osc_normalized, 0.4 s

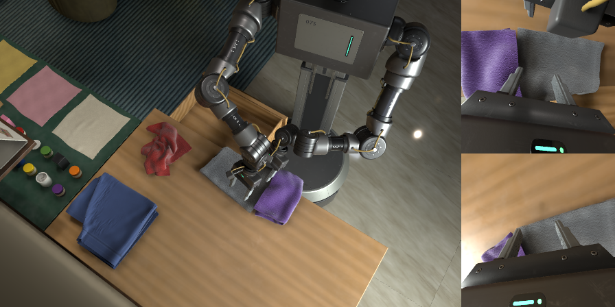R 588 -139 898, 35 -16 -92, -41 -91 0, 66. L 480 -85 891, 47 -26 -84, -43 -90 4, 60. Base. Camera 1184 118 2482, -41 -20 -89, -38 92 -3

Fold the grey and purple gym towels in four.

[-0.105, -0.215, -0.096, 0.021, 0.051, 0.111, -0.26, -0.171, -0.260, -0.076, 0.048, -0.008, 0.142, -0.35, 0.000, 0.000, 0.000]
